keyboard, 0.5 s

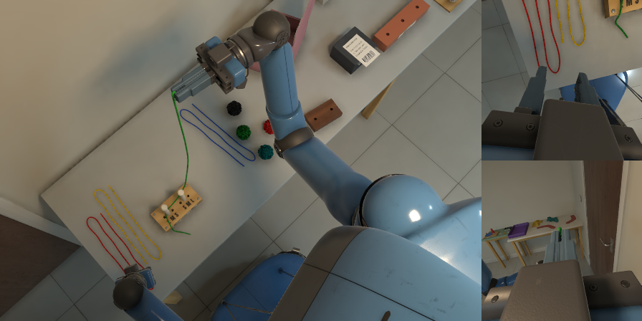R -116 809 390, -79 -1 -61, -61 0 79, 2. L -293 1398 93, -9 96 26, 94 0 34, 42. Base. Camera 2366, 0 95 30, 100 0 0

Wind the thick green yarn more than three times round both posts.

R> a49 f20 s115 x2
